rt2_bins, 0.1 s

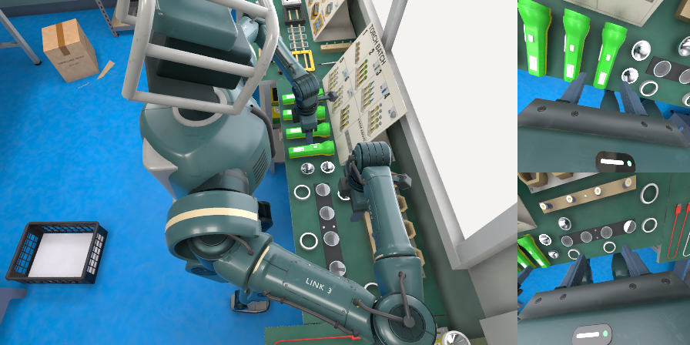R 349 -85 244, -1 0 -100, 1 -100 0, 66. L 287 239 125, 8 1 -100, 3 -100 -1, 62. Base. Camera 147 -432 1007, -3 52 -86, 100 -6 -7

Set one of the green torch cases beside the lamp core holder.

0 128 128 128 128 128 128 103 128 128 127 128 128 128 112 128 128 128
